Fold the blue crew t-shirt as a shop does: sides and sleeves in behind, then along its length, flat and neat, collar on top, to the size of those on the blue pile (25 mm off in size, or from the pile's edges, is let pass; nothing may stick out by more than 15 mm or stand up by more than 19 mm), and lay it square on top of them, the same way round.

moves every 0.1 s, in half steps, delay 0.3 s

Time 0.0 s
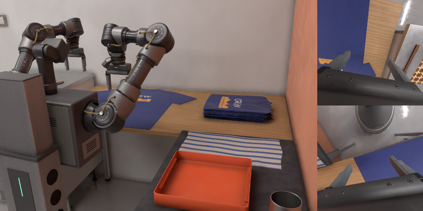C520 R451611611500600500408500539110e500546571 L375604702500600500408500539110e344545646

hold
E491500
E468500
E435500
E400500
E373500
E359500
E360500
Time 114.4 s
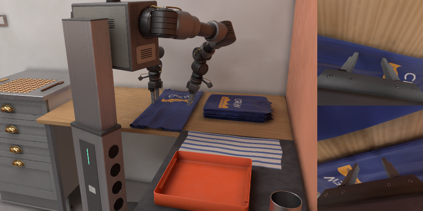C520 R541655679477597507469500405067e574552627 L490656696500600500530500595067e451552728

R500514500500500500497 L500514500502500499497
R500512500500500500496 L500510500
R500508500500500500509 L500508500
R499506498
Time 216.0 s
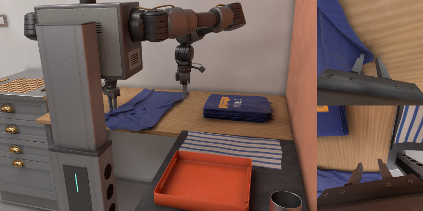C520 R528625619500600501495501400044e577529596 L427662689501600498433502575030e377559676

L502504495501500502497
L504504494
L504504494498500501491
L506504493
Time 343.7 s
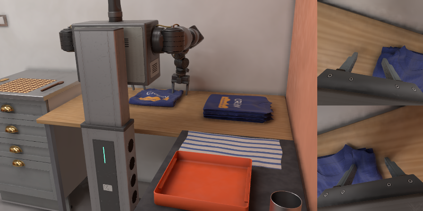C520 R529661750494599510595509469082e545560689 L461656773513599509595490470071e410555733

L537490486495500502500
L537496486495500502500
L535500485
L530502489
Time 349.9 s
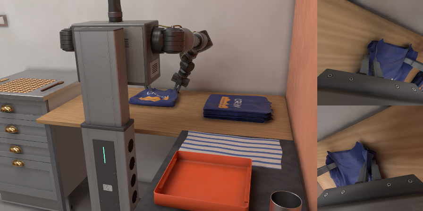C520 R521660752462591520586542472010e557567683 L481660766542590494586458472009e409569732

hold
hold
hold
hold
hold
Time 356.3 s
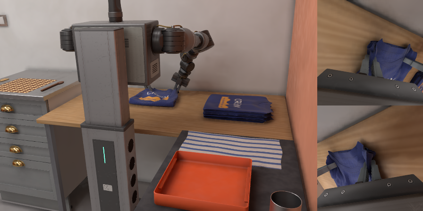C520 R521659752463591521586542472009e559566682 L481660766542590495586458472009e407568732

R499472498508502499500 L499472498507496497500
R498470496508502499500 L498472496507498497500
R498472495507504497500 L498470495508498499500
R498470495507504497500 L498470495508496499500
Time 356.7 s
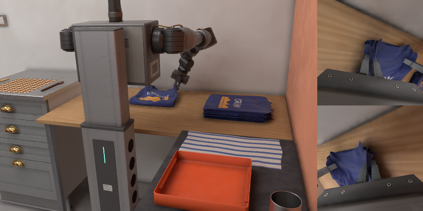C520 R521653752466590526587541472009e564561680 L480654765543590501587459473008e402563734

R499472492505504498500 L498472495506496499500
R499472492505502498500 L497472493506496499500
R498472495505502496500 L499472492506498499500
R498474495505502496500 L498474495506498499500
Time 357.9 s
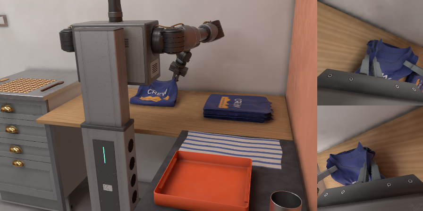C520 R520640749472589537588539472009e571552676 L479640762544589514588461472008e394555735

hold
hold
hold
hold
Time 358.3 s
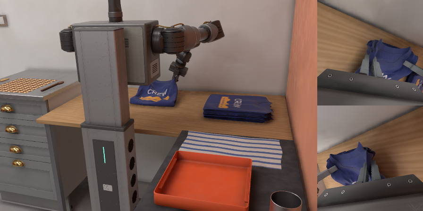C520 R520640749473588538588539472009e571552676 L479640762544588515588461472008e394555735

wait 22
R499494498 L499492498
R498486496 L498484496
R499478494502502499500 L498476495502498499500
R499472492 L497472493
R496464491504502500500 L496466491504498498500
R495456489 L497458488
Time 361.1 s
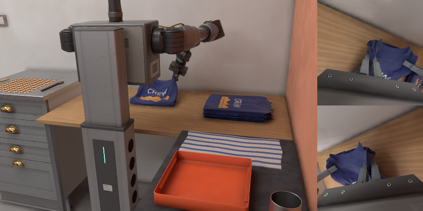C520 R520638749473588538588539472009e571552676 L479638762544588515588461472008e393554735

R496450486504502500500 L496450486504500498500e484462498
R495444485 L495444485503498497500
R494440481504502500500e510458487 L494440481503498497500
R494436481504502500500 L493438479504498498500
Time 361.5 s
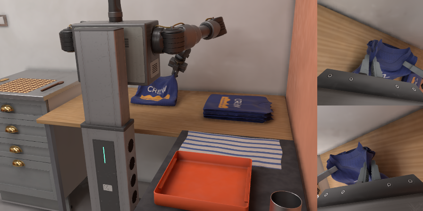C520 R519630747473587541587540472009e574548674 L479630760545588518588461472008e390550735

R493436479504502500500 L493434479504498498500
R492436477 L494436476504498498500
R491434475504502500500 L494434476503498497500
R491432474 L493432475503498497500
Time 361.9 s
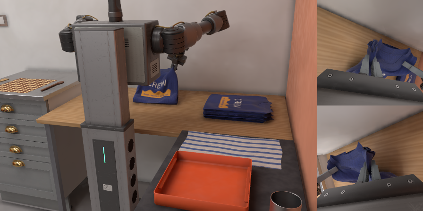C520 R518618743474586544587541472009e576539670 L477618756546586521587460472008e387542734

R490432472504502500500 L490432472
R490432472 L492434471502500499500
R491436474503500501500e501452478 L492436473504500498500e487452486
R493438475503500501500 L491438475503498497500e486452484
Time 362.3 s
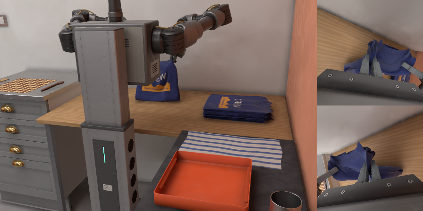C520 R516604738475585547587541472009e579531666 L476604751548584524587458473008e383534733

R492442477 L491442475
R492444477503502501500 L492444477
R493448479 L493448479500500500500
R493450479 L496450480501500497500
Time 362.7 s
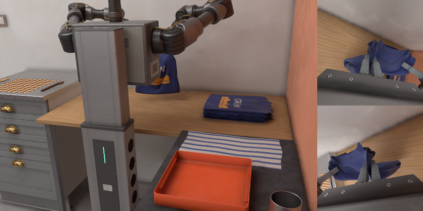C520 R515591732475583549586542472009e580522661 L474591746549583526586458472008e380524730

R493452479501500502500 L496452480
R494452481 L494452481
R494454485 L495454483
R497456488 L496456486
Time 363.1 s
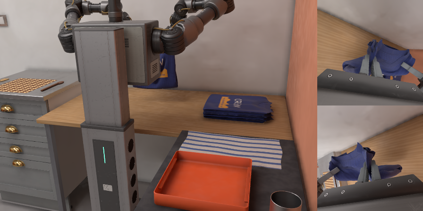C520 R513579727475582551586543472009e580514656 L473579741550582526586457472008e377515727

R496458491 L498458490
R496458491 L497458493
R497460493 L497460493
R497462493 L499462492
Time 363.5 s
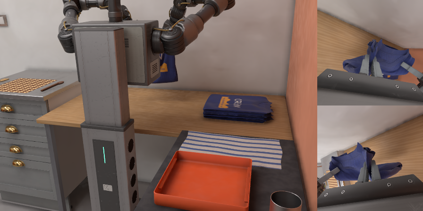C520 R512571725474582551586544472009e579510654 L472571738550582526586457472008e376511724

R498468495e494478485 L499468494e496476486
R500472496 L498472496
R500476496 L498478496
R499480498 L499480498
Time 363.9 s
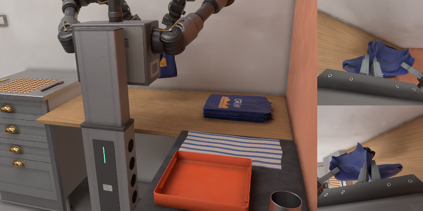C520 R511563723474582551586544472009e578505651 L471562737550582526586457472008e375506722

R500486500 L500486500
R500490500 L500490500
hold
hold
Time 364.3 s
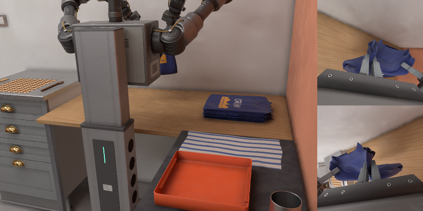C520 R512558723474582551586544472009e578502649 L471558736550582526586457472008e375503720

hold
hold
hold
hold
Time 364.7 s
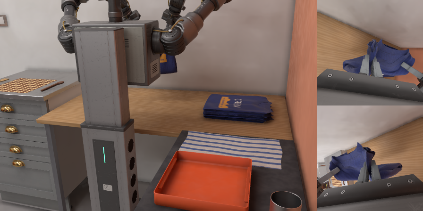C520 R512557723474582551586544472009e577501649 L471557736550582526586457472008e375502719

hold
hold
hold
B497500500
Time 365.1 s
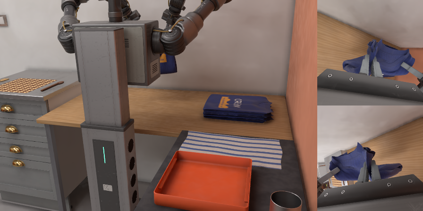C520 R512557723474582551586544472009e577501649 L471557736550582526586457472008e375502719

B486500500
B475500500
L496494491502498499500 B473500500
B483500500
B494500497
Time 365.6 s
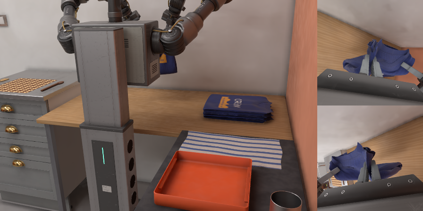C520 R511558721474583550586544472009e577501647 L471558734550583526586457473008e374502717

B500500490
B501500480
L506502504 B501500470
B500500460
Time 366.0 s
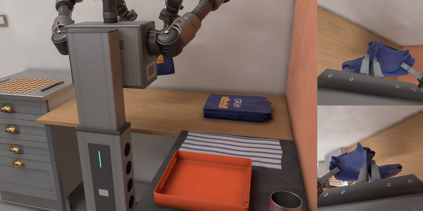C520 R508556711475582552586544472009e574501639 L468556725550582527586457472008e372502710

L501492484502502499500 B500500452
R502496495 B500500444
R504502502 B500500437
B500500431
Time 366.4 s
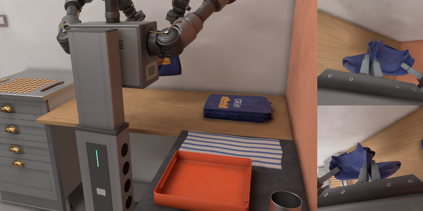C520 R520557707480582553583544464009e578501629 L482557724553582522583457464008e382502716

B500500426
B500500422
R500496494 L499496493 B500500418
R500498497500502500500 B500500417
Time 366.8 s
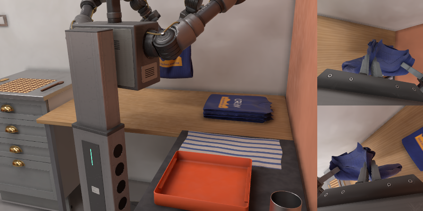C520 R540558691490582556574544449009e582501604 L505558715556582511574456449008e405502725

L502500501 B500500416
B500500417
B500500419
B500500421
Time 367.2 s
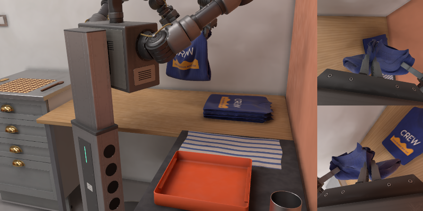C520 R560557664504582557559544433008e580501571 L533557696557582497560456433008e437502730

B500500425
B500500431
R499500502 B500500436
L497498503 B500500443
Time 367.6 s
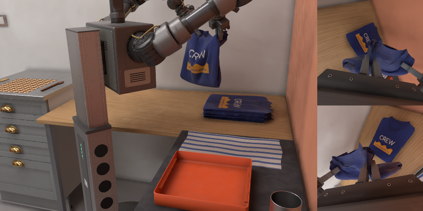C520 R574557635517582554542544421008e571501539 L554557672555582484542456421008e470502728

B500500451
B500500459
L498500502 B500500468
R499498504 B500500478
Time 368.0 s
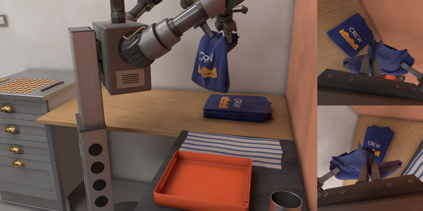C520 R579557611526582550527544414008e558501517 L566557651551582475527456414008e494502721

L499500504 B500500488
R499500506 L497500506
R498500504
hold
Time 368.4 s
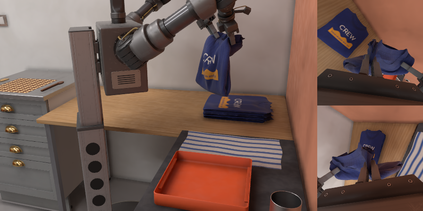C520 R580557599531582548520544412008e550501506 L571557641549582470520457412008e506502715

hold
L500498498
hold
hold
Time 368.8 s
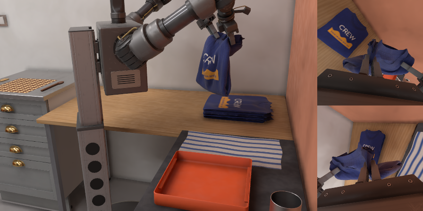C520 R580557600531582548519544412008e549501505 L571557641549582470520456412008e507503715

hold
hold
hold
hold
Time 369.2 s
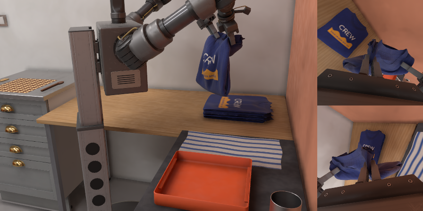C520 R580557600531582548519544412008e549501505 L571557641549582470520456412008e507503715

hold
hold
hold
hold
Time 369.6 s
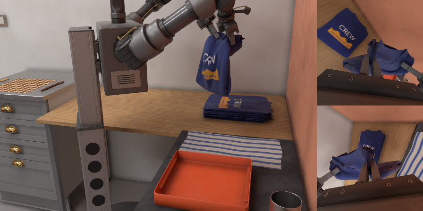C520 R580557600531582548519544412008e549501505 L571557641549582470520456412008e507502715

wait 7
R500498502500502500500 L500498504500502500500
R499498506500504500500 L501498508500504500500
R497498510502504500500 L503500512500504500500
R496500514502504500500 L504502517500504500500
R496504516500506500500 L504502519500506502500
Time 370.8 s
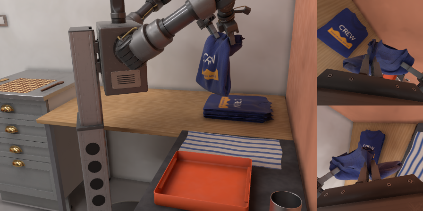C520 R580557600531582548519544412008e549501506 L571557641548582470519456412008e507503716

R498504520500506502500 L506504521500506502500
R497504524500508502500 L507504523502508500500
R495506526500508500500 L507504527502508500500
R495506528500508500500 L509504529500508500500
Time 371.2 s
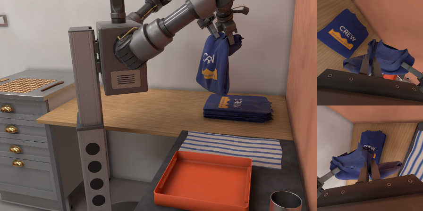C520 R579557602533582547516544412008e550500508 L571557644547582468516457411008e506504718

R494506530502510500500 L508506531500510500500
R496506532502512500500 L510506535502512500500
R494506534500510502500 L510506535502512500500
R494506536500510502500 L510508535502510500500
